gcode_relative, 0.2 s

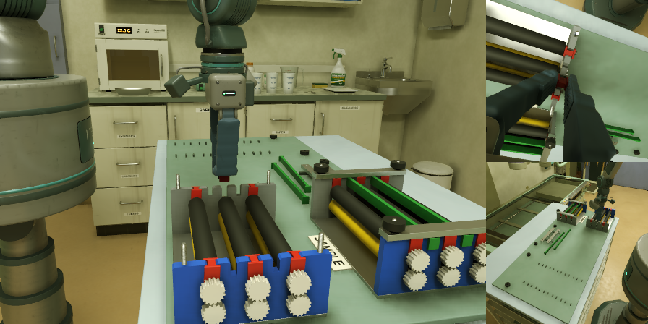R 409 -340 118, 1 3 -100, 5 100 3, 16. Base. Camera 296 -905 296, 24 93 -28, 97 -25 1

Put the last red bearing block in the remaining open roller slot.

G91 G1 X0.4 Y-1.0 Z-2.9 A0.3 B0.0 C0.0 S10.0
